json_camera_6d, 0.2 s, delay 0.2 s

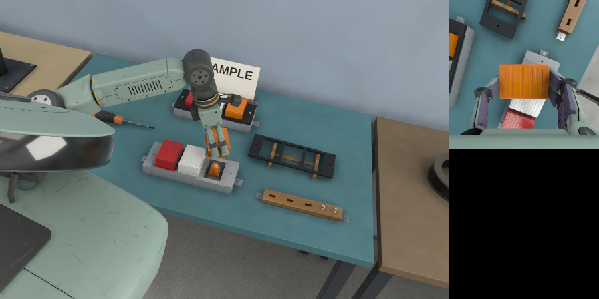R -19 -26 1132, 18 66 73, 12 72 -68, 79. Base. Camera 894, 10 -71 -70
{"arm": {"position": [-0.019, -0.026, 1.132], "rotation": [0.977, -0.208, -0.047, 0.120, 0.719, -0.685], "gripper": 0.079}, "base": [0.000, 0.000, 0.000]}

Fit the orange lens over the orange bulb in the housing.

{"arm": {"position": [-0.023, 0.001, 1.116], "rotation": [0.944, -0.018, -0.329, -0.234, 0.667, -0.708], "gripper": 0.075}, "base": [0.000, 0.000, 0.000]}
